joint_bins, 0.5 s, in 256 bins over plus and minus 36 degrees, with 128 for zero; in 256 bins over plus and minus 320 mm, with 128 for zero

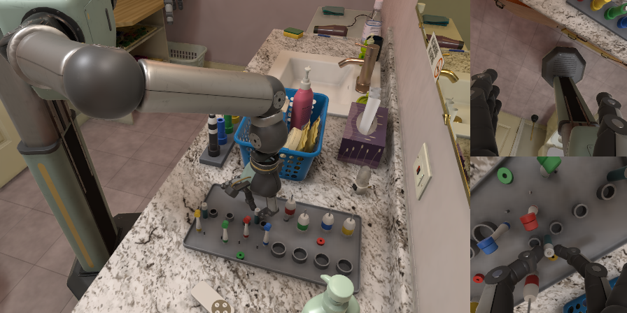R joints 112 55 -130 95 -68 14 1, 520 -385 56, -4 4 -100, -60 80 6, 11, tips 0 -15 145, 23 102 129, 0 14 147, -23 102 130. L joints 159 49 -107 140 -79 55 -91, 301 206 345, 0 0 -100, 0 -100 0, 126, tips 0 76 145, 23 -74 147, 0 -74 147, -23 -74 147. Torso joints 763. Base. Camera 432 -914 670, 5 76 -64, 100 -6 0

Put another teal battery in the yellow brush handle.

140 130 132 131 114 134 127 0 128 131 126 128 125 131 128 123 125 128 125 131 128 128 128 128 128 128 128 255 128 128 128 128 128 128 128 128 128 128 128 128 128 128 128 128
